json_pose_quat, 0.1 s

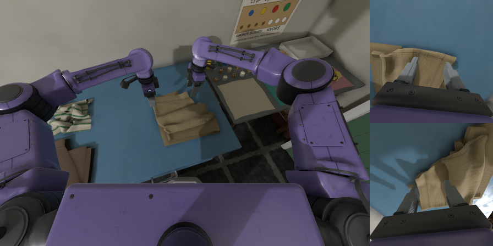R 590 -35 908, -6 18 -98, -96 -29 1, 60. L 530 163 908, -2 4 -100, 96 29 -1, 60. Base. Head 0 62. Camera 114 -1 1433, 47 0 -88, 0 -100 0
{"right": {"position": [0.590, -0.035, 0.908], "rotation": [0.053, -0.800, 0.593, 0.077], "gripper": 0.060}, "left": {"position": [0.530, 0.163, 0.908], "rotation": [0.020, -0.594, -0.804, -0.011], "gripper": 0.060}, "base": [0.000, 0.000, 0.000], "head": [0.000, 1.081]}

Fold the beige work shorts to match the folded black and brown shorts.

{"right": {"position": [0.612, -0.017, 0.911], "rotation": [0.053, -0.801, 0.593, 0.067]}, "left": {"position": [0.551, 0.183, 0.910], "rotation": [0.001, -0.595, -0.804, 0.000]}}
